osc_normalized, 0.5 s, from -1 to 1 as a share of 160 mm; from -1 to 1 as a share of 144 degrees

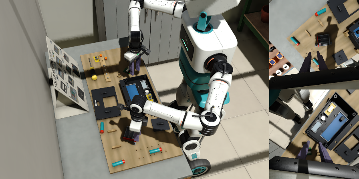R 396 -99 954, 0 1 -100, 82 57 1, 40. L 479 361 984, 0 0 -100, -43 -90 0, 25. Base. Camera 665 1165 2312, -13 -63 -76, -98 20 0

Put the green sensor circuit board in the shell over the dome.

[0.142, -0.472, -0.153, 0.002, -0.001, 0.091, 0.22, 0.000, 0.000, 0.000, 0.000, 0.000, 0.000, 0.62, 0.000, 0.000, 0.000]
